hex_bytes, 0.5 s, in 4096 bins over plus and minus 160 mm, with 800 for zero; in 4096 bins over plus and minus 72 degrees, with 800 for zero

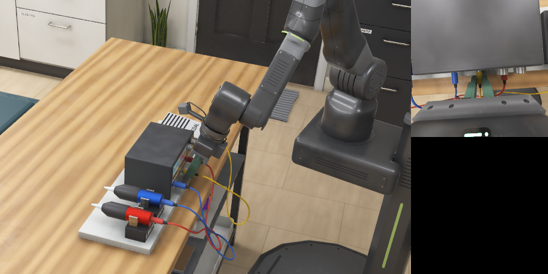R 37 902 1325, -32 94 9, 27 0 96, 12. Base. Camera 962, 4 52 85, 100 -8 0

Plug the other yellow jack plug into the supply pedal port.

82C800813800800800FEE800800800
